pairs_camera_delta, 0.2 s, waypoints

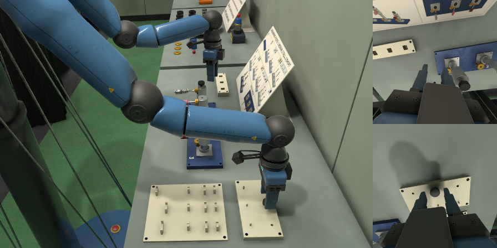R 223 200 841, 5 82 57, -2 57 -82, 44. L 107 -197 1259, 5 82 57, -36 55 -76, 36. Base. Camera 707, -5 -82 -57

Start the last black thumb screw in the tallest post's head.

R: position x=+0 y=+0 z=+0 rotation rx=+0.0 ry=+0.1 rz=+0.0 | L: position x=+2 y=-3 z=+5 rotation rx=-0.9 ry=-13.7 rz=-9.5 | base forward=+0 left=+0 turn_left=+0.0
